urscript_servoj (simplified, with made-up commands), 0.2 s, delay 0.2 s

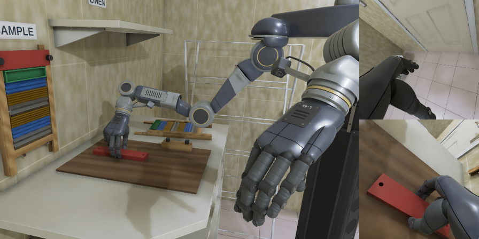R joints 43 46 1 52 37 -96 -83, 514 -461 24, -1 0 -100, 71 70 0, 43, tips 15 17 124, 23 75 125, 6 75 125, -10 40 61, -21 40 56. L joints 46 63 -57 106 43 -97 35, 522 218 221, 0 0 -100, -100 0 0, 96, tips 15 12 123, 21 -106 124, 4 -106 125, -13 -107 122, -28 -104 102. Torso joints 630. Base. Camera 817 430 426, -51 -81 -28, -85 52 4
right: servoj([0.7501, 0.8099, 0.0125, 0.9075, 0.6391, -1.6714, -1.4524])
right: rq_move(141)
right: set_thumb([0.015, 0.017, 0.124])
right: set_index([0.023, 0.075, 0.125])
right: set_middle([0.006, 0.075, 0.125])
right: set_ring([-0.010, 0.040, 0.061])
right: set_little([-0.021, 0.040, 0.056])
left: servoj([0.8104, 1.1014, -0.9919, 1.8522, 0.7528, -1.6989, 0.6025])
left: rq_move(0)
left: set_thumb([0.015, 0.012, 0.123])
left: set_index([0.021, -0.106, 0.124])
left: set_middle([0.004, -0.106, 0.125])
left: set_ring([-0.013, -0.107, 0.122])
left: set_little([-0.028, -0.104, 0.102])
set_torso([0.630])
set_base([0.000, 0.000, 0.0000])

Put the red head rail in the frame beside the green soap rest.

right: servoj([0.7697, 0.8274, 0.0299, 0.9985, 0.6418, -1.7457, -1.3819])
right: rq_move(180)
right: set_thumb([0.016, 0.035, 0.121])
right: set_index([0.022, 0.066, 0.124])
right: set_middle([0.006, 0.066, 0.123])
right: set_ring([-0.010, 0.042, 0.056])
right: set_little([-0.021, 0.041, 0.052])
left: servoj([0.8110, 1.1012, -0.9918, 1.8540, 0.7528, -1.6997, 0.6030])
